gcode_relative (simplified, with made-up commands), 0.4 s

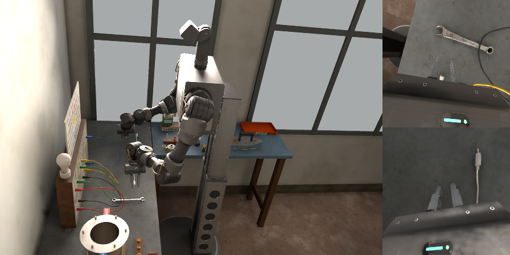R 428 -400 45, 9 -44 -89, -98 -20 0, 22. L 331 79 44, -8 39 -92, 98 20 0, 22. Base. Camera 298 1488 1317, -14 -84 -52, -99 9 12

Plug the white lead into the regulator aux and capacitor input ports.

T1 G91 G1 X-0.7 Y-0.9 Z-0.2
M100 (base) 0.1 0.0 -9.4
